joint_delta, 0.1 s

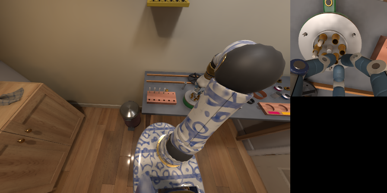R joints 32 13 -4 111 1 55 -103, 389 -233 136, 1 0 -100, 40 92 0, 9, tips 0 -13 147, 10 7 146, -10 6 146. Torso joints 537. Base. Camera 11 147 672, 56 -3 -83, -5 -100 0

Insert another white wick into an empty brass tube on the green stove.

R441480529519491501577510t500497500i504502500m495502501 B500500500
